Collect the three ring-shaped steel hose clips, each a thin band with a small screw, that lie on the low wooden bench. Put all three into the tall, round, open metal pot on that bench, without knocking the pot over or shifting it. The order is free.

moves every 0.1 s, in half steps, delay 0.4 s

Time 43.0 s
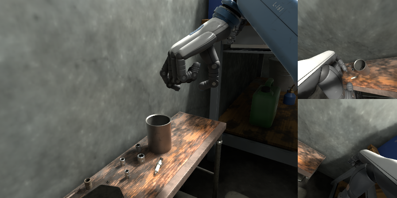C521 R604526465501600500426501567136t521485675i530648677m506649678r482650673l460647646e733453484 L527548385500600500599500489030t523470657i523398658m509438605r486443593l469444584e566529276

done
